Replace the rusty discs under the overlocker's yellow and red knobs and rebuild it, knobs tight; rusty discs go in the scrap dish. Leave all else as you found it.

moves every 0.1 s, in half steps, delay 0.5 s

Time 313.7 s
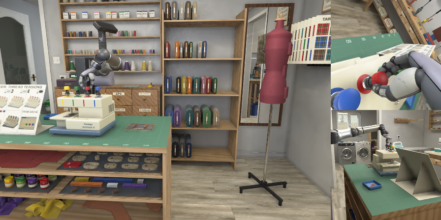C513 R387532559500600500402500479020t512524604i520557606m505556605r491536547e411501640

Ri500502500r501498506
Rt501498500r501499505
hold
R499498503500494500500r500500502
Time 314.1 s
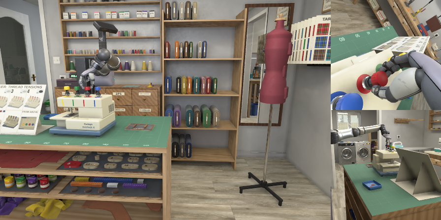C513 R388532559499600500401500487027t512521604i521560606m505559605r491536547e408501638

R499498503500480500500
R499498503499454498500e544504538
R500498504499418498500
R500498504498390501500
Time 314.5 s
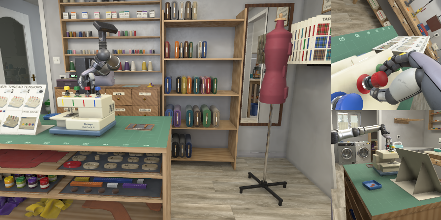C513 R387532559500600500401500487035t512516604i521564606m506563605r492534553e408501638

R498496505498374501500e545446560
R497496504499370503500
R495496503497368504500
R495498503496368502500
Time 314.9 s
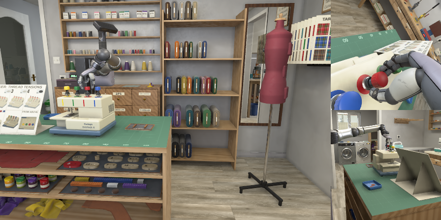C513 R387532558500600500403500477036t513515604i521564606m506563605r492534555e412501640

R495498503496368502500e404376489
R497498504498368501500
R498498501498366501500
R500498500498366501500e374470444
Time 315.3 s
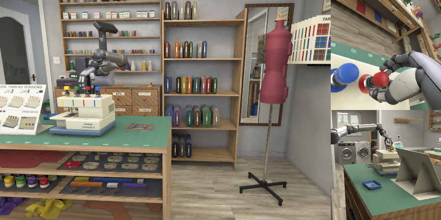C513 R388532559501600501439502421036t513515604i521564606m506563605r492534555e420493650

R498498501497366499500
R499498503497366499500
R499498503497366499500e405568426
R499498503497378499500t500505500i499493499m500495500e425594424
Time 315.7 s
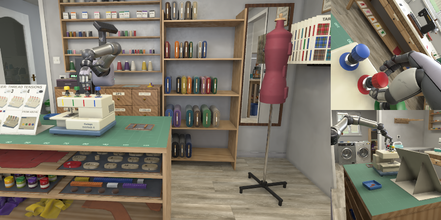C513 R387532559500600501510501401036t513515604i521564606m506563605r492534555e407473650

R499500503500396500500
R501500506500426500500i500494500m500495500
R499500507500458500500t500504500i500496500m500495500
Ri500499500m500498500
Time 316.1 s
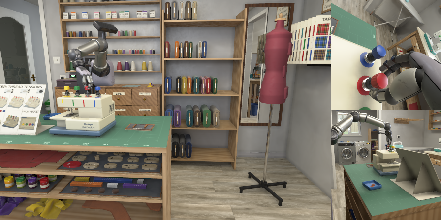C513 R387532559500600501577501437036t513515604i521564606m506563605r492534555e386470640

Rt501516496i499494498m499493497r500500499
Rt503530488i498486495m499487494r500500497
Rt504536482i498482493m499483491
Rt504534483r500500498
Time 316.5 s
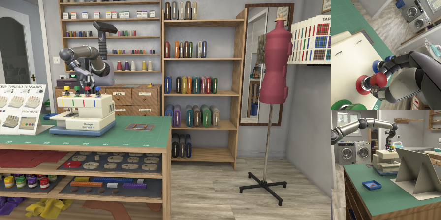C513 R387532558500600500600500495026t513519604i520557605m506558605r492534555e374485630

Rt502529487i498484494m500484493r500500498
R504496503500512500500t501522492i498488497m500488496r500500498
R504496503500534500500t500519493i497490497m500489496r500500498
R504496503500564500500t500517494i498492498m500491497r500500498
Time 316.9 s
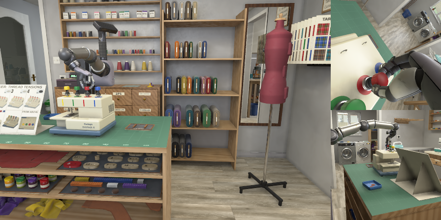C513 R387532559500600500600500503020t513523604i520555605m505556605r492534554e372488628

R504496503500594500500t500515495i498493498m500492497r500500498e573416554
R504496503500614500500t500514496r500501498
R502498504499626503500
R502498504499630503500t501516495r500501499e606462569
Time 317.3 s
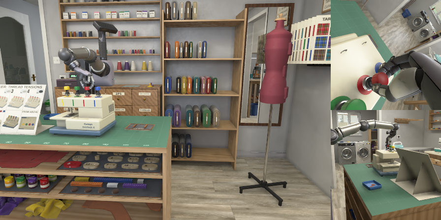C513 R387532559500600500600500501019t514524604i521554605m505556605r492534551e373488629

R499498503501630502500
R499498503500630500500t502518495i499493498r500501499e619524555
R499498503498628501500t503520493i499491497m500490496
R499498503498628501500t503522493m500489496
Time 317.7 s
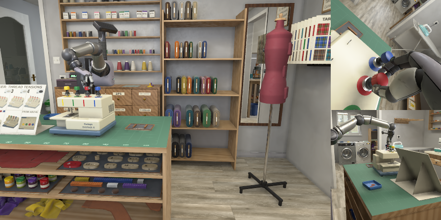C513 R387532559501600501590500457020t513522604i520554605m505555605r492534548e383475636

R499498503498628501500t503521493e599612521
R500498504500630500500t503520493
R500498504500630500500t503518494m499489496
R500498504498630501500t502517495i498492498m499490496e504604460
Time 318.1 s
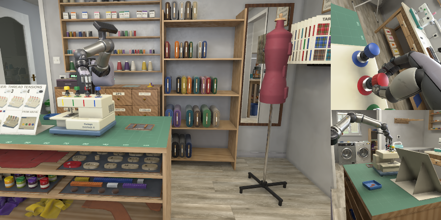C513 R388532559500600501536501407020t512522604i520554605m505556605r492536547e401471647

R498498505498630501500t502516495
R498498505498622501500t502515495
R498498505498604501500
R497498506500574500500t501507498i499495498m500495498
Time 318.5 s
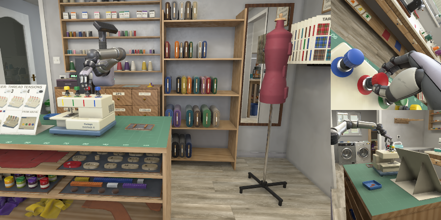C513 R388532558500600501464501407019t512523604i520554605m505556605r492536547e418486652

R499498507500542500500t499500500i501500500m500500501
R499498507t499499500i500502500m500502500
Rt499498500i500503500m500503500
Rt499497500i499504500m500504500
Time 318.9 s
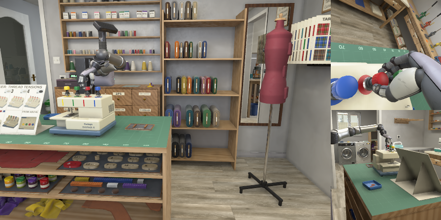C513 R388532558500600500410500456020t513524604i520555605m505556605r492536547e416501644

Rt500494500i499506500m500505500r500499502
Rm500504500r500498505
Ri500503500r500498505
Rr500499505
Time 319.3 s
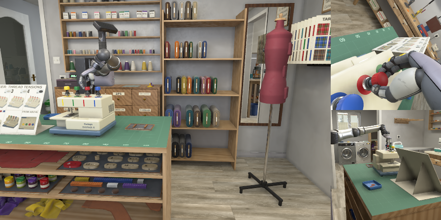C513 R387532558499600500401499487023t513522604i521557605m505557606r492536547e409501638

Rr500500504
R499498503500492500500
R499498503500480500500
R499498503500454500500e544506536
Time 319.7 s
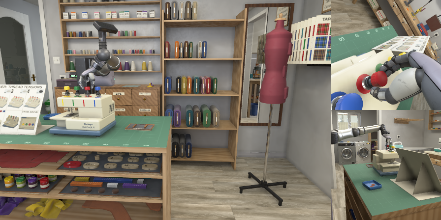C513 R387532559500600500401500488033t513517604i519563605m505563605r492535549e408501638

R501498502499418498500
R500498504500390500500e564476566
R498496505498374501500
R497496506496370502500e517414550
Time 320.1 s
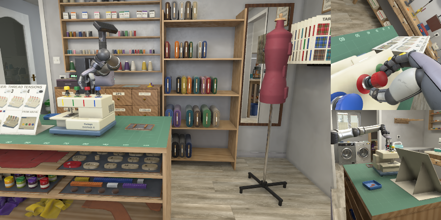C513 R387532559500600500401500487036t513515604i520564605m505563605r492534555e409501638

R496496505496368502500
R495498503497368504500e443378507
R496498502497368504500
R496498502498368501500e387406469
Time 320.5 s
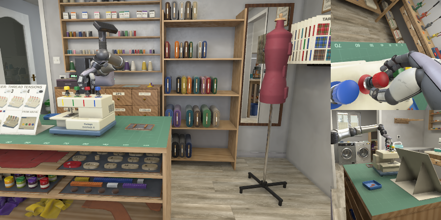C513 R388532558501600501414502449036t513515604i520564605m505563605r492534555e417500645

R498498501498366501500
R498498501497366499500
R500498500497366499500e383502435
R499498503497366499500
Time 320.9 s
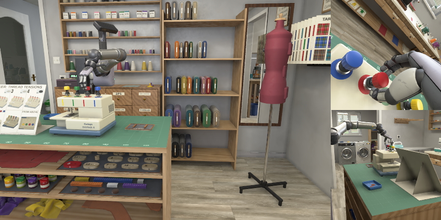C513 R388532559501600501473501404036t513515604i520564605m505563605r492534555e416483652

R499498503497366499500
R499500503498376501500t500504501i500495500m501495500
R497500504500396500500
R498500505500426500500t500504500i500495500m500495500
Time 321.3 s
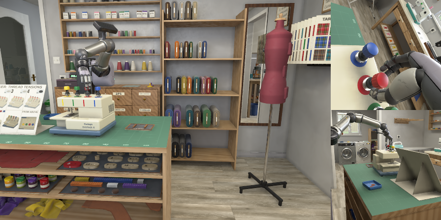C513 R387532559500600501547501412036t513515604i520564605m505563605r492534555e397469646

Rt500505500i500495500m500495500
Rt500504499i500498499m500498499
R503498505500496500500t501516495i499493498m500493497r500500499
Rt503530488i498486496m499486494r500500497
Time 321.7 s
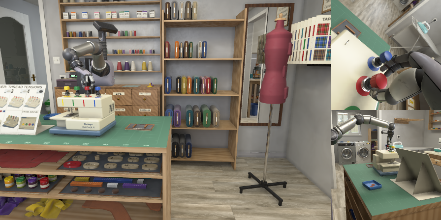C513 R387532558500600500595500470034t513516604i520563605m505562605r492534555e379477634

Rt505537481i498482493m499481491
R502496504r500500498
R502496504500504500500t504534483i498483494m499482492r500500498
R502496504500524500500t503531485i498485495m499484493r500500498
